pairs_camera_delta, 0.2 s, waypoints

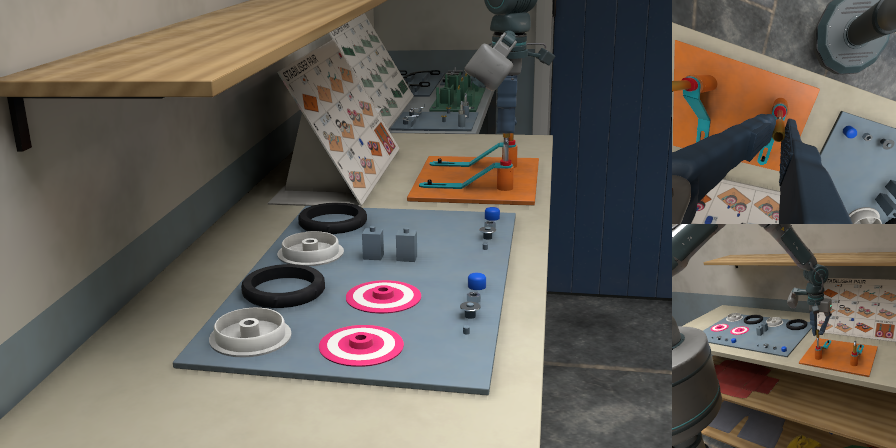R 328 -188 1638, 3 94 33, -22 33 -92, 12. Base. Camera 536, -5 -94 -34

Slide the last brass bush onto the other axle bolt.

position x=+1 y=+26 z=+10 rotation rx=+0.0 ry=+0.0 rz=+0.0 grip=-12 | base forward=+0 left=+0 turn_left=+0.0
